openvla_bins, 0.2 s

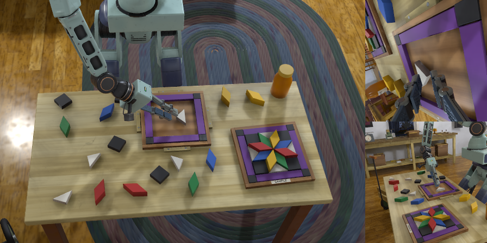R -45 -28 1600, 71 35 61, -70 46 54, 21. Base. Camera 1334, 4 -58 -81

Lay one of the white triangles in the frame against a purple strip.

129 126 125 127 106 144 38 128 128 128
